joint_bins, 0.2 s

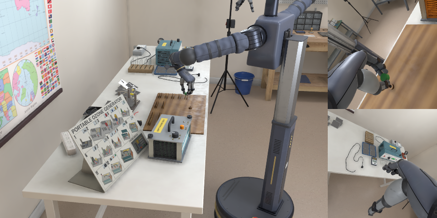R joints 41 122 -11 118 117 -71 19, 362 -412 545, 0 0 -100, 100 0 0, 96, tips 15 -12 123, 21 106 124, 4 106 125, -13 107 122, -28 104 102. L joints 72 42 -94 87 -79 102 41, 427 248 131, 0 0 -100, 99 -10 0, 14, tips 16 -30 125, 23 -58 125, 7 -60 126, -10 -41 57, -21 -41 52. Torso joints 920. Base. Camera -538 1904 909, 51 -75 -42, -83 -56 0

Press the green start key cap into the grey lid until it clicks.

128 128 128 128 128 128 128 255 128 128 128 128 128 128 128 128 128 128 128 128 128 128 128 129 156 129 147 129 129 127 0 128 128 128 128 128 128 127 129 128 128 128 128 128 128 128 128 128 128 128
